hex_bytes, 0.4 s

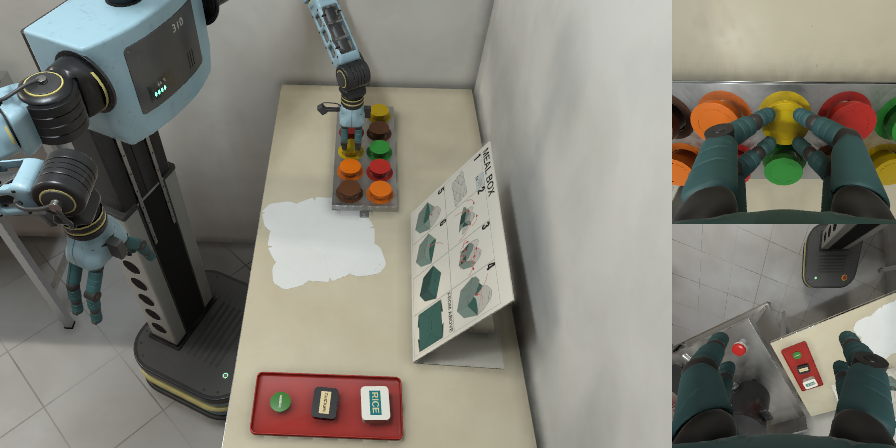R -350 761 525, 0 100 0, 44 0 90, 112, tips 19 -66 131, 19 66 131, -19 66 131, -19 -66 131. L 45 1076 1204, 0 100 0, 4 0 100, 17, tips 19 17 131, 19 -17 131, -19 -16 131, -19 17 131. Base. Camera 1134, 0 76 64, 100 0 0

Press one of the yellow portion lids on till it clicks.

81B7E98007F87FA80000080080080080080080080080080080080080081E7FB86D7FB7F7800D888007FA8118007FE80E8008008008007E6810800800800
